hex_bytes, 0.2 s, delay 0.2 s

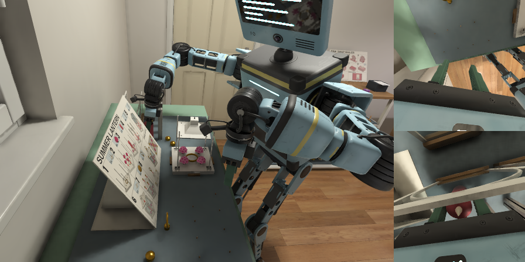R -186 587 975, -14 99 -2, -10 1 99, 53. L 128 421 487, 0 100 0, 35 0 93, 47. Base. Camera 1514, 4 51 86, 100 -8 0

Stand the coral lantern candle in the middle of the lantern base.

8097FF7C2800800800B6B80080080080080080092D800800800
